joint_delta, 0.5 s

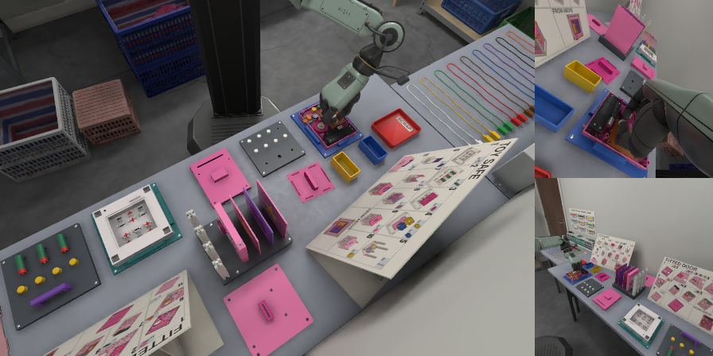R joints -55 21 59 -33 -98 118, 447 314 42, 0 0 -100, 46 -89 0, 0, tips 22 42 129, 25 67 131, 8 54 76, -13 52 68. Torso joints 819. Base. Camera 989 53 770, -45 5 -89, 9 100 1

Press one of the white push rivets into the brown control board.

R503498492502515512500t501507497i501494497m500499501r500500500 B500500500
